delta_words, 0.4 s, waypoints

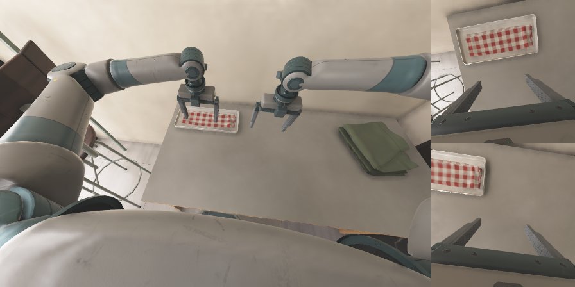R 228 498 398, 1 100 9, 99 0 -15, 126. L -67 497 450, 1 100 9, 99 0 -14, 126. Base. Head 8 58. Camera 698, 0 85 53, 100 0 0

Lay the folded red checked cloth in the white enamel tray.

R right 1 up 1 near 2 tipaway 0 L right 1 up 1 near 2 tipaway 0 B500500500
